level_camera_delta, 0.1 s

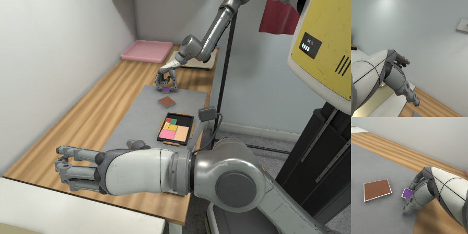R -51 531 808, -4 94 -33, -99 1 15, 16, tips 16 28 122, 18 73 124, 7 47 80, -11 43 71. L -137 277 234, -66 39 64, 75 34 57, 104, tips 9 10 133, 25 -112 135, 7 -113 135, -11 -113 131. Base. Camera 555, -1 66 75, 100 1 0

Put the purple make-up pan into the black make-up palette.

R500500500500500500484t501506500i500494500m500500500r500500499 L500500500500500500500
